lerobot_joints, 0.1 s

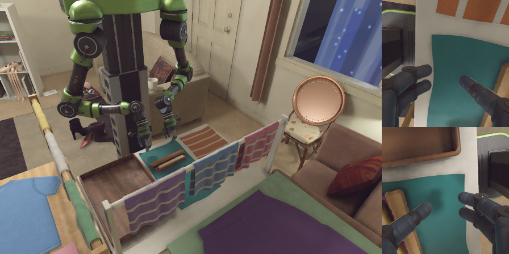R joints -56 -33 127 -35 -75 -117, 247 -82 79, 0 0 -100, -100 6 0, 34, tips 0 -26 145, 12 25 146, -12 25 146. L joints -57 -36 125 -36 -70 -115, 235 95 57, 0 0 -100, 100 3 0, 36, tips 0 27 146, 12 -26 147, -12 -26 147. Torso joints 661. Base. Camera 1213 -531 1004, -63 50 -59, 60 80 5
{"right_j1.pos": -56.5, "right_j2.pos": -32.7, "right_j3.pos": 127.2, "right_j4.pos": -35.5, "right_j5.pos": -75.1, "right_j6.pos": -116.5, "right_grip.pos": 27, "right_thumb_x.pos": 0.0, "right_thumb_y.pos": -26.3, "right_thumb_z.pos": 144.5, "right_index_x.pos": 11.5, "right_index_y.pos": 25.1, "right_index_z.pos": 146.0, "right_middle_x.pos": -11.5, "right_middle_y.pos": 25.1, "right_middle_z.pos": 146.0, "left_j1.pos": -57.0, "left_j2.pos": -35.7, "left_j3.pos": 124.9, "left_j4.pos": -36.1, "left_j5.pos": -69.8, "left_j6.pos": -114.6, "left_grip.pos": 28, "left_thumb_x.pos": 0.0, "left_thumb_y.pos": 26.7, "left_thumb_z.pos": 145.6, "left_index_x.pos": 11.5, "left_index_y.pos": -25.8, "left_index_z.pos": 146.7, "left_middle_x.pos": -11.5, "left_middle_y.pos": -25.9, "left_middle_z.pos": 146.8, "t1.pos": 660.8, "forward.pos": 0.0, "left.pos": 0.0, "turn_left.pos": 0.0}

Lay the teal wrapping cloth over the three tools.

{"right_j1.pos": -60.7, "right_j2.pos": -33.3, "right_j3.pos": 122.9, "right_j4.pos": -36.5, "right_j5.pos": -71.6, "right_j6.pos": -112.9, "right_grip.pos": 25, "right_thumb_x.pos": 0.0, "right_thumb_y.pos": -26.1, "right_thumb_z.pos": 145.3, "right_index_x.pos": 11.5, "right_index_y.pos": 25.1, "right_index_z.pos": 146.3, "right_middle_x.pos": -11.5, "right_middle_y.pos": 25.1, "right_middle_z.pos": 146.3, "left_j1.pos": -57.3, "left_j2.pos": -36.4, "left_j3.pos": 124.0, "left_j4.pos": -36.2, "left_j5.pos": -68.0, "left_j6.pos": -114.3, "left_grip.pos": 29, "left_thumb_x.pos": 0.0, "left_thumb_y.pos": 26.9, "left_thumb_z.pos": 145.6, "left_index_x.pos": 11.5, "left_index_y.pos": -26.2, "left_index_z.pos": 146.8, "left_middle_x.pos": -11.5, "left_middle_y.pos": -26.3, "left_middle_z.pos": 147.2, "t1.pos": 660.8, "forward.pos": 0.0, "left.pos": 0.1, "turn_left.pos": 0.0}
